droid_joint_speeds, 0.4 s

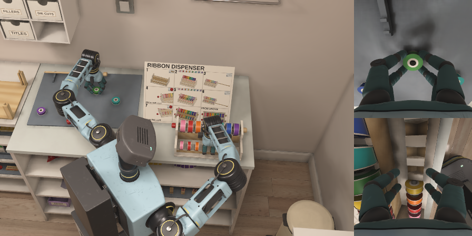R joints 108 -1 -115 74 -68 60 18, 502 93 53, 13 16 -98, -62 -76 -21, 50, tips 19 -33 131, 19 33 131, -19 34 132, -19 -35 131. L joints 108 104 -107 66 -94 89 -77, 260 717 26, 0 0 -100, 77 -64 0, 21, tips 19 18 131, 19 -19 131, -19 -20 131, -19 19 131. Torso joints 569. Base. Camera -261 -671 1544, 38 51 -77, 81 -58 2

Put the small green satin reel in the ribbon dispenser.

[0.08, 0.05, 0.06, 0.04, 0.06, 0.08, 0.01, 0.55, 0.000, 0.000, 0.000, 0.000, 0.000, 0.000, 0.000, 0.000, 0.000, 0.000, 0.000, 0.000, 0.07, 0.01, 0.10, 0.03, -0.06, 0.16, -0.01, 0.97, 0.000, -0.015, -0.005, 0.000, 0.022, -0.009, 0.000, 0.020, -0.009, 0.000, -0.024, -0.012, 0.001, 0.000, 0.000, 0.000]
